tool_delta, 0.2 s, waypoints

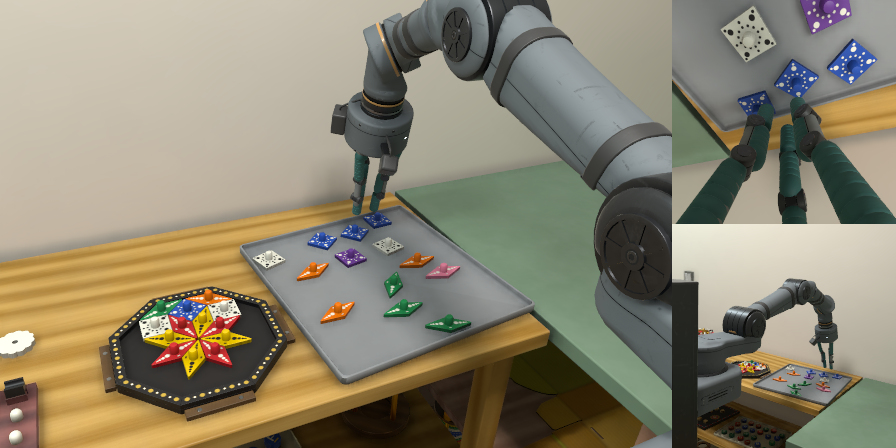R 62 472 913, -7 96 28, -63 17 -76, 22. Base. Camera 535, 1 49 87, 100 -3 0

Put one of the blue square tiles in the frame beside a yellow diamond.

R506468511501498512500
